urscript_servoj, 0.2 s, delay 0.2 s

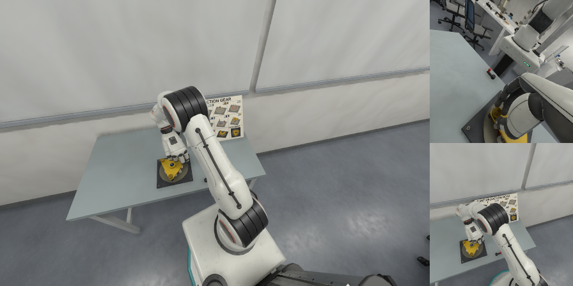R joints -9 42 88 -30 105 151, 525 70 74, 0 0 -100, -100 -7 0, 11, tips 12 47 174, 34 86 178, 8 74 173, -15 61 79, -31 59 72. Torso joints 542. Camera 10 123 804, 56 -30 -77, -47 -88 0
servoj([-0.1623, 0.7276, 1.5427, -0.5169, 1.8321, 2.6367])
rq_move(233)
set_thumb([0.012, 0.047, 0.174])
set_index([0.034, 0.086, 0.178])
set_middle([0.008, 0.074, 0.173])
set_ring([-0.015, 0.061, 0.079])
set_little([-0.031, 0.059, 0.072])
set_torso([0.542])

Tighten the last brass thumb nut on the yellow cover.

servoj([-0.1578, 0.7269, 1.5457, -0.5246, 1.8275, 2.6391])
rq_move(191)
set_thumb([0.020, 0.040, 0.177])
set_index([0.034, 0.092, 0.178])
set_middle([0.010, 0.099, 0.179])
set_ring([-0.015, 0.058, 0.088])
set_little([-0.031, 0.056, 0.079])
